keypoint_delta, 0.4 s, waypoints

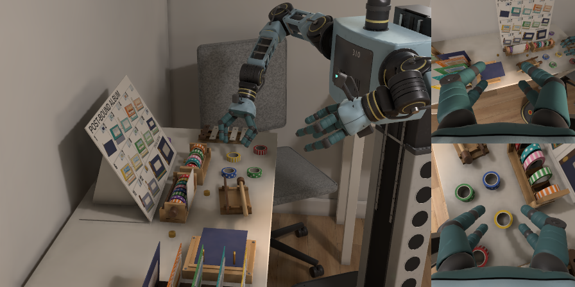R 59 749 1663, -26 80 -55, -91 0 43, 57, tips 19 -36 131, 19 36 131, -19 36 131, -19 -36 131. L 203 497 1138, -79 53 32, 37 0 93, 56, tips 19 36 131, 19 -36 131, -19 -36 131, -19 36 131. Base. Camera 814, 0 42 91, 100 0 0

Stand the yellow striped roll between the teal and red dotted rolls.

R491537485506499498497499501t500500500i500500500m500500500r500500500 L500500500501500504498500495t500500500i500500499m500500500r500499500 B500500500
